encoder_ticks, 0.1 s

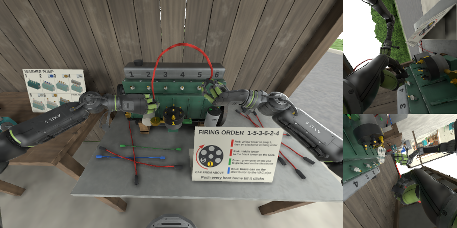R joints 50 61 -40 109 -34 35 -5, 524 -143 468, 74 56 37, -43 82 -37, 13, tips 15 32 124, 23 60 125, 5 61 125, -11 43 56, -22 41 51. L joints 72 57 -69 108 -47 32 56, 522 80 368, 76 -54 -36, 54 83 -12, 13, tips 15 -32 124, 25 -59 126, 6 -62 125, -10 -43 56, -22 -42 51. Torso joints 398. Base. Head 0 41. Camera 112 -1 675, 75 0 -66, 0 -100 0
2615,2738,1598,3288,1667,2447,1992,13,15,32,124,23,60,125,5,61,125,-11,43,56,-22,41,51,2863,2698,1263,3272,1516,2414,2686,13,15,-32,124,25,-59,126,6,-62,125,-10,-43,56,-22,-42,51,398,0,0,2048,2048,2518

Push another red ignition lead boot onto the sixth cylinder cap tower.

2613,2742,1600,3296,1668,2442,1993,0,18,59,113,22,46,119,5,48,119,-11,43,56,-22,41,52,2861,2704,1265,3280,1516,2410,2683,0,19,-62,112,21,-44,119,5,-48,118,-10,-43,56,-22,-42,51,398,8,0,2038,2048,2518
